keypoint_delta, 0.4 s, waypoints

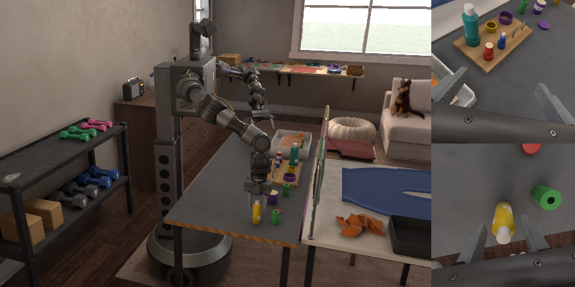R 183 821 1382, 0 100 0, 95 0 -32, 52. L 290 727 2102, 19 63 -75, -97 0 -24, 107. Base. Camera 906, 0 36 93, 100 -1 0

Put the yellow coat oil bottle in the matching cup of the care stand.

R500521500505499498497499501 L500500500 B500500500
